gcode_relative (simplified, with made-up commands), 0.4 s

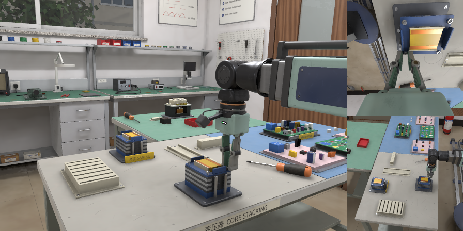R 539 12 85, 0 0 -100, 100 0 0, 13. Base. Camera 25 510 343, 83 -52 -19, -53 -85 2

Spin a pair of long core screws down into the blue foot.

G91 G1 X0.2 Y4.7 Z19.7 A0.0 B0.0 C-10.7 S52.0
